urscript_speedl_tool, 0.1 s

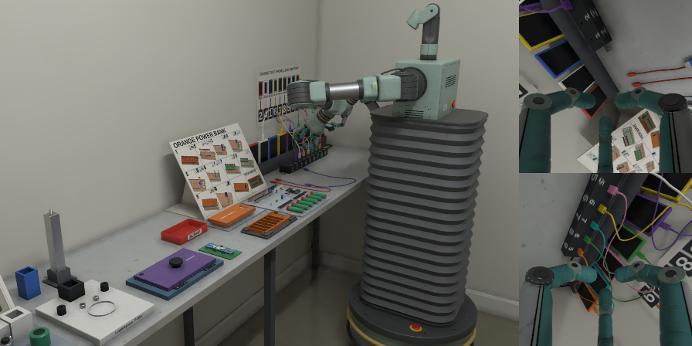R 342 480 2457, -57 73 38, -62 -69 38, 27, tips 0 -21 132, 19 11 133, -19 11 133. L 174 503 2120, -56 74 37, 62 67 -42, 30, tips 0 23 132, 20 -12 133, -20 -12 132. Base. Camera 679, 0 29 96, 100 0 0

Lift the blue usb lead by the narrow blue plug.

speedl(in_tool([0.013, -0.002, 0.002, 0.00, 0.00, 0.00]), a=5) # right
rq_move(207) # right
set_thumb([0.000, 0.000, 0.000]) # right
set_index([0.000, 0.000, 0.000]) # right
set_middle([0.000, 0.000, 0.000]) # right
speedl(in_tool([0.000, 0.000, 0.000, 0.00, 0.00, 0.00]), a=5) # left
rq_move(201) # left
set_thumb([0.000, 0.000, 0.000]) # left
set_index([0.000, 0.000, 0.000]) # left
set_middle([0.000, 0.000, 0.000]) # left
set_base([0.000, 0.000, 0.00])
